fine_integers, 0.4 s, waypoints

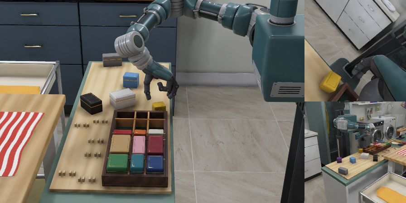R 406 -87 912, 1 2 -100, -96 -27 -1, 57, tips 15 11 124, 23 82 125, 7 82 125, -10 40 66, -22 40 59. Base. Camera 411 1326 1647, 1 -88 -47, -100 -2 1
40598,-8694,91236,-24861,18905,88,5651,1485,1092,12443,2341,8250,12548,668,8235,12545,-977,4024,6567,-2173,3950,5928,0,0,0

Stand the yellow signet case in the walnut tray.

40460,-12641,88358,-25339,18410,0,5680,1475,1104,12444,2338,8269,12549,665,8242,12541,-982,4012,6540,-2126,3950,5868,0,-1,-3
